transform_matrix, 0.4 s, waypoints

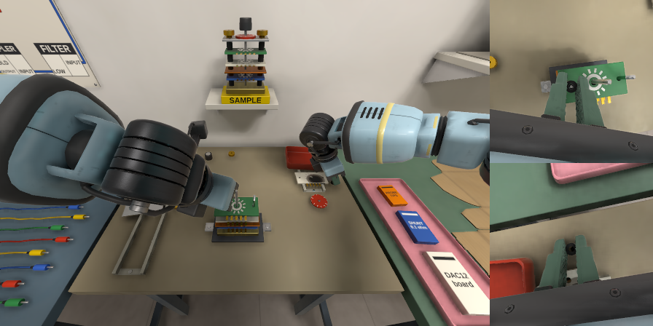R 597 -288 21, 1 -51 -86, -100 -2 1, 12. L 443 56 139, 47 -17 -87, -34 -94 0, 12. Base. Head 0 43. Camera 217 0 443, 73 0 -68, 0 -100 0
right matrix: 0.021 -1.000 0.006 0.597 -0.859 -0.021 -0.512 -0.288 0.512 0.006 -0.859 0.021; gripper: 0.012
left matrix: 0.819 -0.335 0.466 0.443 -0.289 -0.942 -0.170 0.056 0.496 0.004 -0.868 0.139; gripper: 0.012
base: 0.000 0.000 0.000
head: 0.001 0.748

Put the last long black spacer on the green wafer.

right gripper: 0.000
left matrix: 0.819 -0.335 0.466 0.443 -0.289 -0.942 -0.170 0.056 0.496 0.004 -0.868 0.122; gripper: 0.000
head: 0.001 0.747
